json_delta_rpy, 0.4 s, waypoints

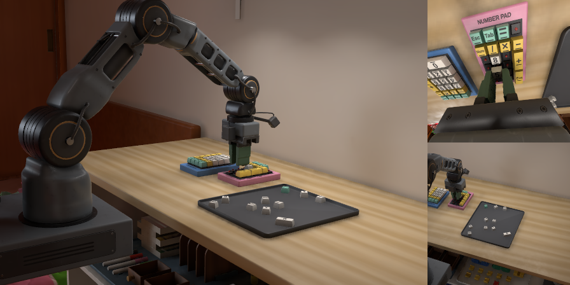R 569 57 56, 0 0 -100, 1 -100 0, 17. Base. Camera -307 -1103 407, 55 81 -21, 83 -56 2

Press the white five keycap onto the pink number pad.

{"arm": {"position": {"x": 0.0, "y": -0.1, "z": -15.6}, "grip": 0.15}}
